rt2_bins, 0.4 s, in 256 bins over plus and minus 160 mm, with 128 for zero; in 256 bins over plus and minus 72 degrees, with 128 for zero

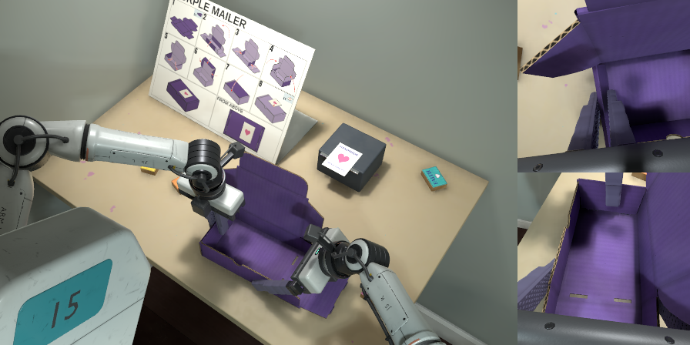R 507 -27 19, -1 72 -70, 100 0 -1, 120. L 507 117 42, 11 3 -99, 2 -100 -3, 13. Base. Camera -15 -336 1087, 52 34 -78, 54 -84 -1

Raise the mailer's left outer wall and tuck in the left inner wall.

0 128 128 128 128 128 128 24 128 128 132 129 129 128 245 128 128 128
